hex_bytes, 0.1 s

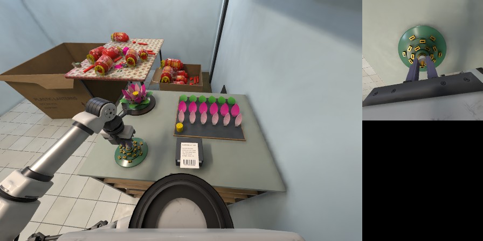R -246 491 270, 1 100 1, 100 -1 -9, 18. Base. Head 0 50. Camera 568, 0 77 64, 100 0 0

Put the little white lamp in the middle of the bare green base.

7FA7FB81A800800800FFF800800800800800
